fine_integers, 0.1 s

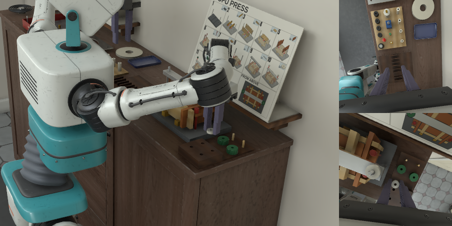R 436 -203 69, 0 0 -100, 33 -94 0, 25. L 371 330 184, 0 0 -100, 100 10 -1, 41. Base. Camera -438 -1458 913, 44 77 -46, 88 -48 5
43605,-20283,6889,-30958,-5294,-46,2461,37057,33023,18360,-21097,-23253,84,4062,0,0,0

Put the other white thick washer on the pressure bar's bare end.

42224,-16355,11289,-31098,-4761,63,33,37058,33074,18369,-21108,-23248,74,4062,-16,7,1
